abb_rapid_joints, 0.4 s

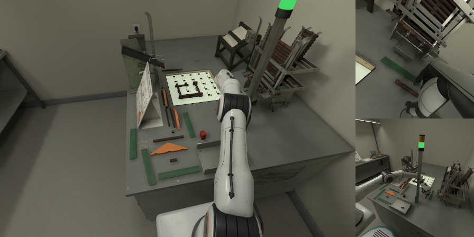R joints 22 69 45 -61 72 70, 746 -407 855, -3 2 -100, -7 -100 -1, 35, tips 21 27 176, 21 106 178, 9 61 105, -14 57 94, -30 55 84. Torso joints 575. Base. Head -12 47. Camera 21 138 1642, 67 -14 -73, -21 -98 0
MoveAbsJ [22.0,69.2,45.2,-60.6,72.3,70.0], vmax, fine, tool0;
g_MoveTo 35.5;
Set_thumb [21.4,26.9,176.3];
Set_index [21.3,106.0,178.2];
Set_middle [9.2,61.3,104.8];
Set_ring [-13.8,57.1,93.6];
Set_little [-30.3,55.5,84.2];
Set_torso [575.2];
Set_base [0.0,0.0,0.0];
Set_head [-11.9,47.0];

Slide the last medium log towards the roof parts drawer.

MoveAbsJ [23.4,72.6,40.1,-60.3,71.0,69.3], vmax, fine, tool0;
Set_thumb [20.8,26.8,176.4];
Set_index [21.3,105.9,178.2];
Set_middle [9.2,61.4,105.0];
Set_ring [-13.8,57.6,92.9];
Set_little [-29.8,55.9,83.8];
Set_base [-0.1,0.0,0.0];
Set_head [-11.8,46.9];
